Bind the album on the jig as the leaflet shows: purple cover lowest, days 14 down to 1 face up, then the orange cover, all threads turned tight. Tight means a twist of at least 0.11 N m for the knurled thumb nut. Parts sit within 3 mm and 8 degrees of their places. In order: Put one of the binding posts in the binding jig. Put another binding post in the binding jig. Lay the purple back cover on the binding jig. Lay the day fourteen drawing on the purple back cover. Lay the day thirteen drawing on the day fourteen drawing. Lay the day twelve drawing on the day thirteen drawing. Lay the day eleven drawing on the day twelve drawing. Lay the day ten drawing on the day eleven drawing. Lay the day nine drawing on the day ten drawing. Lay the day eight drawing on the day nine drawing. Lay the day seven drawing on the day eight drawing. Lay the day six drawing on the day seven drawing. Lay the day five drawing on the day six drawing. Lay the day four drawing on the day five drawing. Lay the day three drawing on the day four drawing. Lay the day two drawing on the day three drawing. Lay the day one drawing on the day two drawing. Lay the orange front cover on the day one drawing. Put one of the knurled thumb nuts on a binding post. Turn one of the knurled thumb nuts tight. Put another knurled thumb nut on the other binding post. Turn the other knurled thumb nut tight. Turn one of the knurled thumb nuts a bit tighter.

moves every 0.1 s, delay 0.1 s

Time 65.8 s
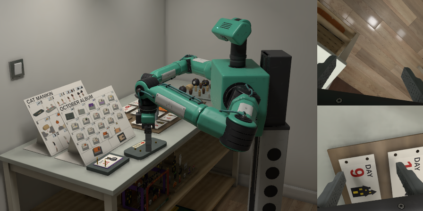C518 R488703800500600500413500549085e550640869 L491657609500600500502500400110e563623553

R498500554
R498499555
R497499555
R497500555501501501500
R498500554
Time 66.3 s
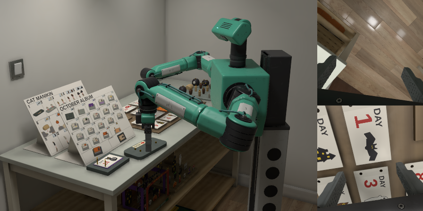C518 R486703831501600499413501549085e568636874 L491657609500600500502500400110e563623553

R498500554
R497500555
R497500554
R498499554
R498499555
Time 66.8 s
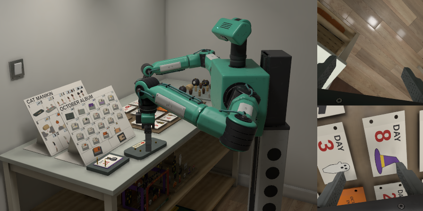C518 R484704861500600500413500550085e575634875 L491657609500600500502500400110e563623553

R498499555
R498500554
R498500553
R497500554
R497500554e480504498
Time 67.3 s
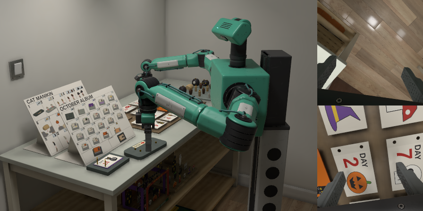C518 R482704892500600500413500550085e573635874 L491657609500600500502500400110e563623553

R497500553e476503496
R497499547
R498499538
R499499526
R499498514
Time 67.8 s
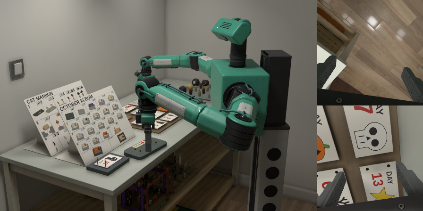C518 R481705921500600499413501550085e558638871 L491657609500600500502500400110e563623553

R499498506
hold
hold
hold
hold
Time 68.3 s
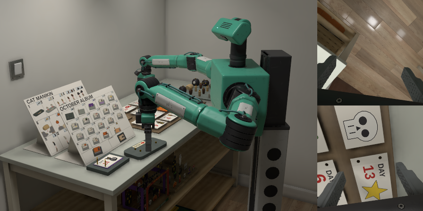C518 R480705924500600500413500550085e556638871 L491657609500600500502500400110e563623553

hold
hold
R501498498
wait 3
R502505501
R503512503
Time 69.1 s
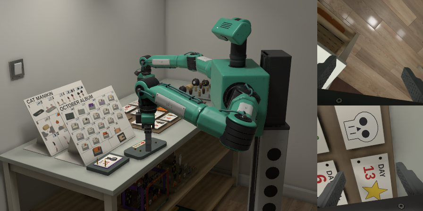C518 R480705923500600500413500550085e557638871 L491657609500600500502500400110e563623553

R504514504
R503513503
R502511501
R501509500
R501506500
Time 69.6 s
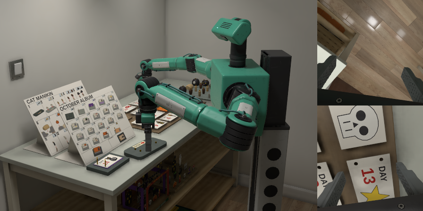C518 R481713925500600500413500550085e555641870 L491657609500600500502500400110e563623553

R501504500
hold
hold
R501499499500500500485
hold
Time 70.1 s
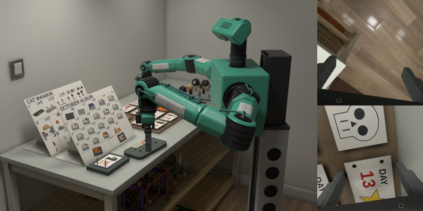C518 R481714925500600500413500550085e554641870 L491657609500600500502500400110e563623553

hold
hold
R501497499
R501488499500500500496
R502477497
R502470489
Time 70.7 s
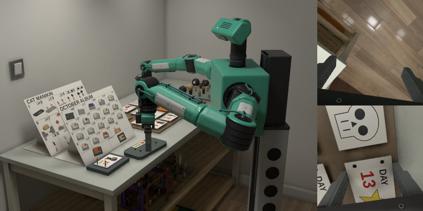C518 R481713925500600500413500550073e555641870 L491657609500600500502500400110e563623553

R502469478
R503479464
R504491452
R504497446
R504499444
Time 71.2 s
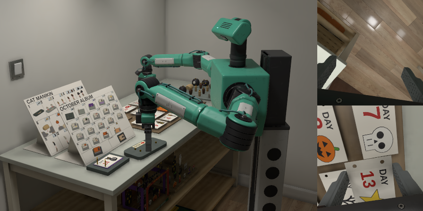C518 R482701907500600501413500550073e570635874 L491657609500600500502500400110e563623553

R504500444
R504500444
R504499444
R504499444
R503500444
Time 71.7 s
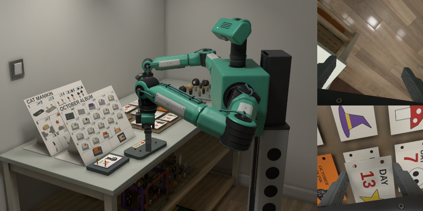C518 R484701877500600501413500550073e577633875 L491657609500600500502500400110e563623553

R503500444
R504500444
R504500444
R503499444
R503499445
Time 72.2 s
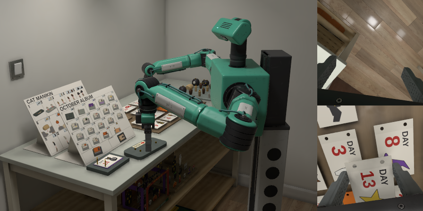C518 R486701849500600501413500550073e575634875 L491657609500600500502500400110e563623553

R504500445e479505498
R504500445e475504497
R504499445
R504499445
R504499445
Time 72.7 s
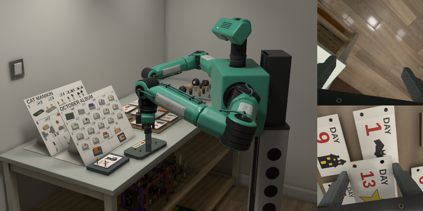C518 R488701819500600501413499550073e563637873 L491658609500600500502500400110e563623553

R503499445
R500500446e457510484
R498500445499499500500e453507480
R495499446
R492498446
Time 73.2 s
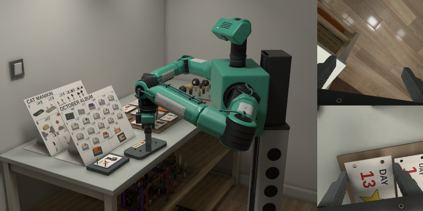C518 R488701785500600500413500549073e535643862 L491658609500600500502500400110e563624553

R489499446
R487499448
R484499448
R481499449
R479499451
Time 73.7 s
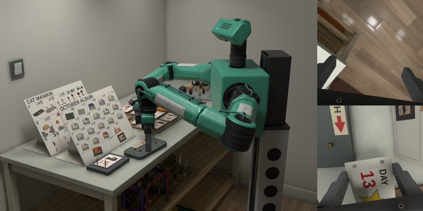C518 R480701756500600500413500549073e510648840 L491658609500600500502500400110e563624553

R477499452
R476499452e469500453
R476499452
R475499452
R475499453
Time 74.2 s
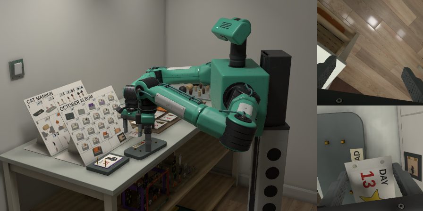C518 R468701731500600501413500549073e496648819 L491658609500600500502500400110e563623553

R475498453
R475498453
R475499454
R475499453
R475498454
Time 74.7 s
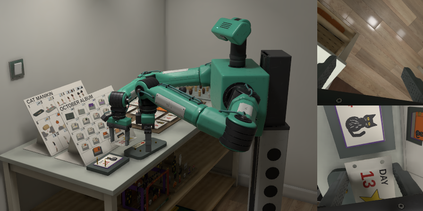C518 R454701704501600501413500549073e486648791 L491658609500600500502500400110e563623553

R475498456
R479499463
R485499472
R490498484
R494498493
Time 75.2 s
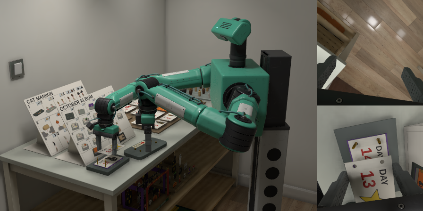C518 R442701680500600501413500549073e485645762 L491658609500600500502500400110e563623553

R498499498499500500500
hold
hold
hold
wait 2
R501499503
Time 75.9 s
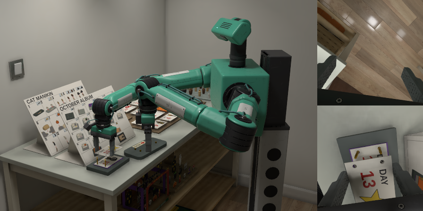C518 R440701678500600500413500549073e486645761 L491658609500600500502500400110e563623553

hold
hold
hold
R499502497
R497504493500499500500
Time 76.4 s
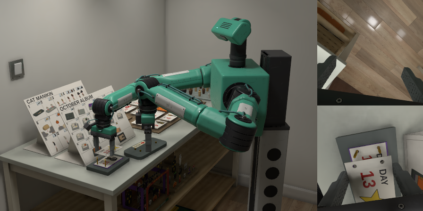C518 R440702678500600500413500549073e486646760 L491658609500600500502500400110e563623553

R498505495
R500505499
R501505502
R501506502
R501512501
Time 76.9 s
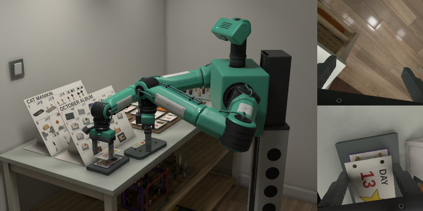C518 R439705677500600500413500549073e486647758 L491658609500600500502500400110e563623553

R501517500
R501516501
R501512501
R501506501
R501501501
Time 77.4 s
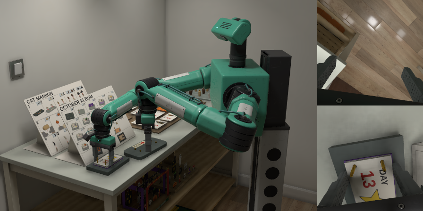C518 R439713677500600500413500548073e487651757 L491658609500600500502500400110e563623553

hold
hold
R501499501500500500510
R501499501500500500509
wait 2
R501493501
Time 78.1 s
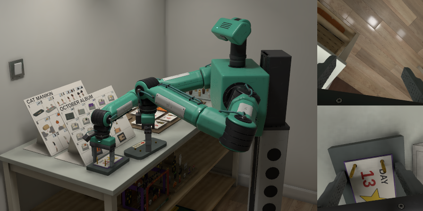C518 R439713677500600500413500549082e487651757 L491658609500600500502500400110e563623553

R501483501
R504475507500500500503
R509472516
R515478527
R522490540
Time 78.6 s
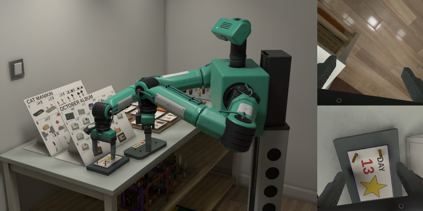C518 R442703681500600500413500549085e485646767 L491658609500600500502500400110e563623553

R525498548
R526501550
R527501549
R527501549
R526501549
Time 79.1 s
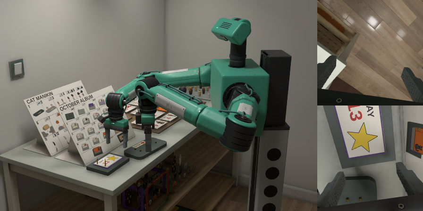C518 R453702704500600500413500548085e486647792 L491658609500600500502500400110e563623553

R526501550501501500500
R527501550
R527501550500500499500
R527501550
R526502550
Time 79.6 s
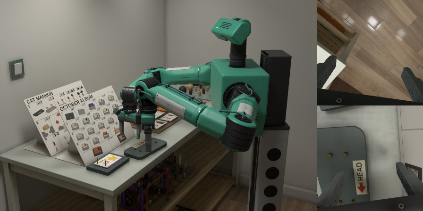C518 R469702734499600500413500549085e499648825 L491658609500600500502500400110e563623553

R526502550
R526501549
R527501549
R527501550
R526500549
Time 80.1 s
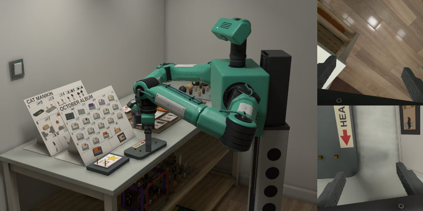C518 R483703761500600500413500549085e519647850 L491658609500600500502500400110e563623553

R526501549
R526501549
R526501549501501500500
R526500549
R526500549
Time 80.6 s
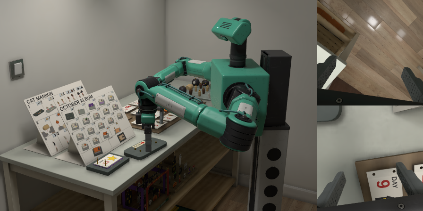C518 R497703788500600500413500550085e549641868 L491658609500600500502500400110e563623553

R526500548
R526501548
R526501548
R526500549
R526500549e558482500
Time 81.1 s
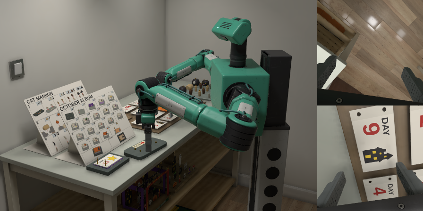C518 R511704815500600500413500550085e584631875 L491657609500600500502500400110e563623553

R526500548e555484496
R526500547e549487492
R526501547
R523501543
R519500535
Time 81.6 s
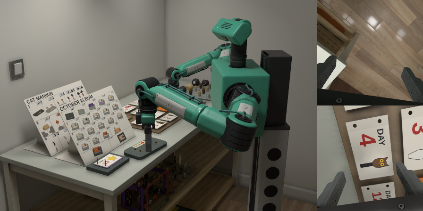C518 R525704841500600500413500550085e611622871 L491657609500600500502500400110e563623553

R513500525
R508499514
R504499506
hold
hold
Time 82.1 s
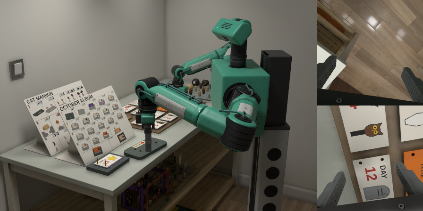C518 R530704851500600500413500550085e616620869 L491657609500600500502500400110e563623553

R501499500
hold
hold
hold
R501500499
R501500498
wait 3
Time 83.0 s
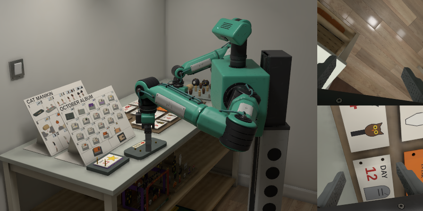C518 R530704851500600500413500550085e616620869 L491657609500600500502500400110e563623553

R501505504
R502512507
R503514506e498503501
R503513505e498504501
R502511503
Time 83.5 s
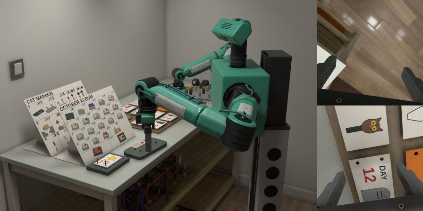C518 R531710853500600500413500550085e615620869 L491657609500600500502500400110e563624553

R501509501
R501507501
R501505500
hold
R501500500
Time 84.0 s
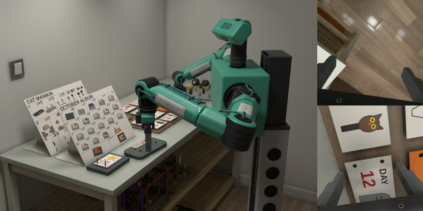C518 R531714854500600500413500550085e614621869 L491657609500600500502500400110e563624553

R501500500500500500485
hold
hold
hold
R500497500
R501488500500500501496
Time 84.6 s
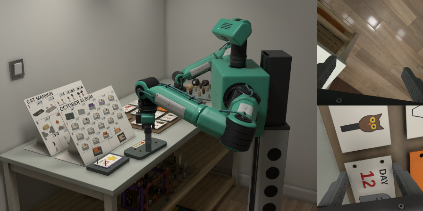C518 R531714854501600500413500550073e614621869 L491657609500600500502500400110e563624553

R500479498
R497472490
R491471480
R484481467e479510507
R478493458e467514512
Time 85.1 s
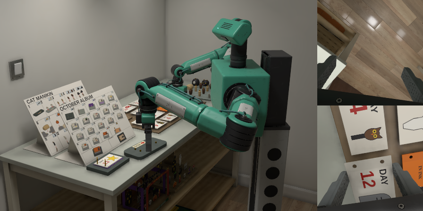C518 R527702845500600500413500550073e613621870 L491657609500600500502500400110e563623553

R475499453e457515513
R475500451e450516511
R476499451e446518508
R476499451
R476499451
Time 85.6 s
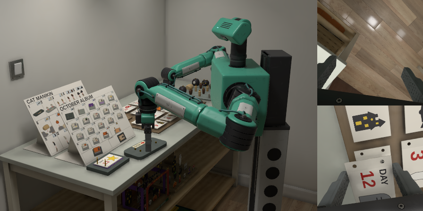C518 R512701818500600501413499550073e585631875 L491657609500600500502500400110e563623553

R476499451
R475499451499500500500
R476499452
R476499451
R476499451
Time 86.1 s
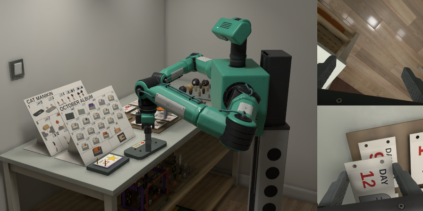C518 R499701791500600500413500550073e550641869 L491657609500600500502500400110e563623553

R476499451
R476499452e444510468
R476499452e447507465
R476499452
R476499451
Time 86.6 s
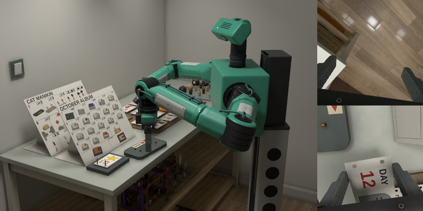C518 R484702764500600500413500550073e519647850 L491658609500600500502500400110e563623553

R476498452
R476498453
R476499452
R475499452500499500500
R475499452
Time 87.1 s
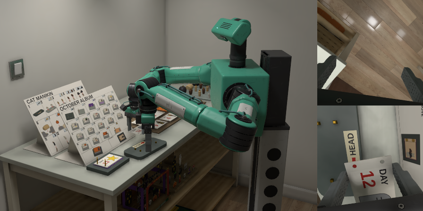C518 R472701739500600500413500550073e502650830 L491658609500600500502500400110e563623553

R476499452
R476499453499500501500
R476499453
R475499453
R475499453
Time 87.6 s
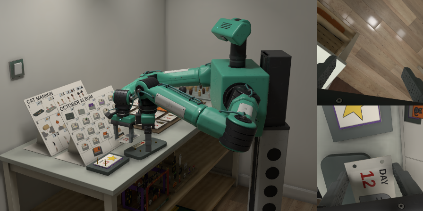C518 R457701709501600500413500549073e488650797 L491658609500600500502500400110e563623553

R475499453
R476499454
R477499456
R480499463
R484499472
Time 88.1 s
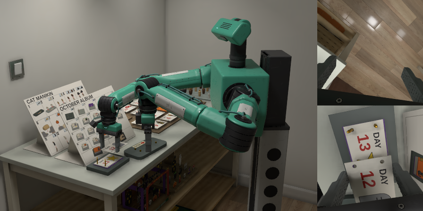C518 R444701684501600501413500549073e485647768 L491658609500600500502500400110e563623553

R490499483
R495499492
hold
R500499501
hold
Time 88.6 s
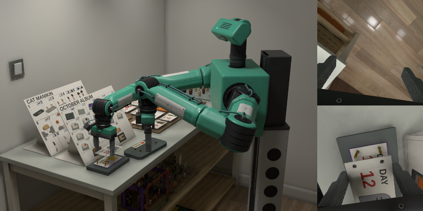C518 R440701679500600500413500549073e486646761 L491658609500600500502500400110e563623553

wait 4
R501499502
hold
hold
hold
R499501497
R498504494
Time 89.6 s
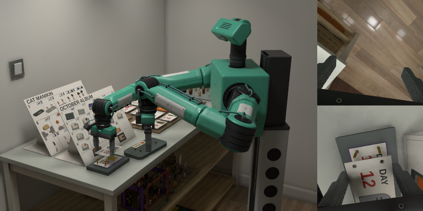C518 R440702679500600500413500549073e486646760 L491658609500600500502500400110e563623553

R498505495
R500505499
R501505501
R501506502
R501511501
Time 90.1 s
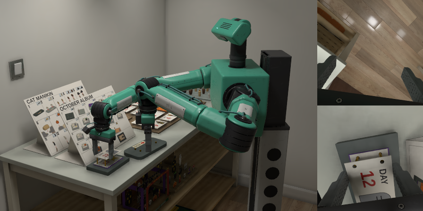C518 R439705677500600500413500549073e486648758 L491658609500600500502500400110e563623553

R501516501
R501515501
R501511501
R501506501
hold
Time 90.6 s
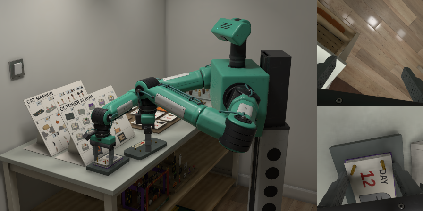C518 R439712677500600500413500549073e487651757 L491658609500600500502500400110e563623553

hold
R501499501499500500510
R501499501499500500509
hold
R501499501
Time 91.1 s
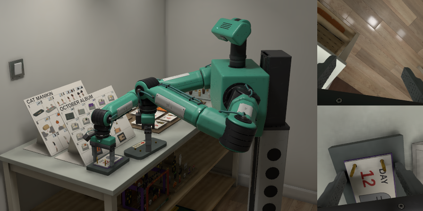C518 R439713677500600500413500549082e487651757 L491658609500600500502500400110e563623553

R501497501
R501488501
R502479503500500500503
R507475511
R513475522
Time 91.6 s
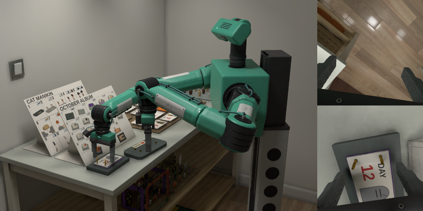C518 R440705679500600500413500549085e486648761 L491658609500600500502500400110e563623553

R519484535
R524495544
R527500549
R528501549
R527501549
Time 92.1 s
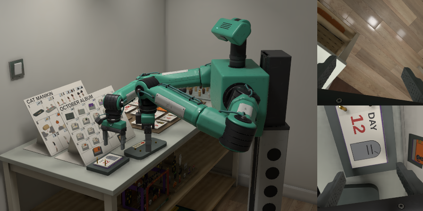C518 R451702699499600500413500549085e485648783 L491658609500600500502500400110e563623553

R527500549
R527500549
R527501549
R527501549
R527501549
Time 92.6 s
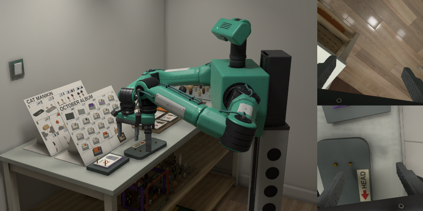C518 R467702728500600500413500549085e495650817 L491658609500600500502500400110e563623553

R527501549
R528501550
R528501550
R527501549
R526501549
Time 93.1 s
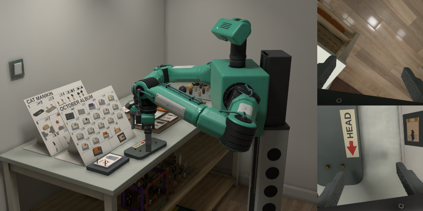C518 R482702755500600499413500549085e512649843 L491658609500600500502500400110e563623553

R527501549
R527501549501500500500
R527501548
R527501548e553486533
R527501548e556483530
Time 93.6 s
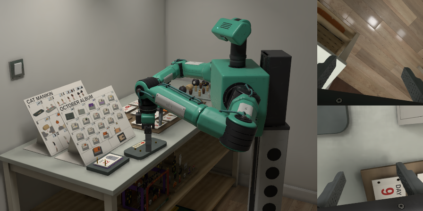C518 R496703782500600500413500549085e540644864 L491657609500600500502500400110e563623553

R526500548
R526500548
R527500548
R527500548500501500500
R527500548
